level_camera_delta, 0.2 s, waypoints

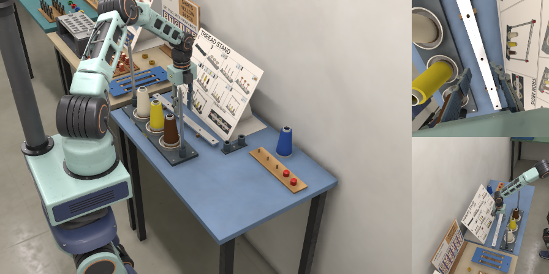R -87 1071 1560, 0 100 -1, 82 1 57, 48. Base. Camera 1151, 0 62 79, 100 0 0

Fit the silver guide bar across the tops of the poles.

R499515515502495500500 B500500500
